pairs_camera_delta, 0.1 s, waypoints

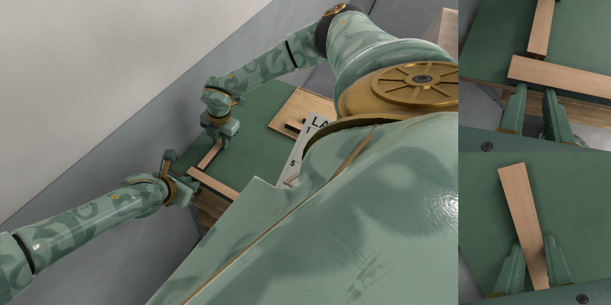R -28 -29 741, 0 58 82, 85 43 -31, 22. L -109 88 659, 35 0 94, 85 43 -31, 20. Base. Head -52 54. Camera 604, 0 -58 -81

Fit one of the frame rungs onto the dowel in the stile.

R: position x=-2 y=+3 z=-1 rotation rx=-0.5 ry=-0.3 rz=+0.1 grip=-22 | L: position x=+4 y=-3 z=+0 rotation rx=+0.5 ry=+0.1 rz=-0.5 | base forward=+0 left=+0 turn_left=+0.0 | head pan=+0.5 tilt=-0.2
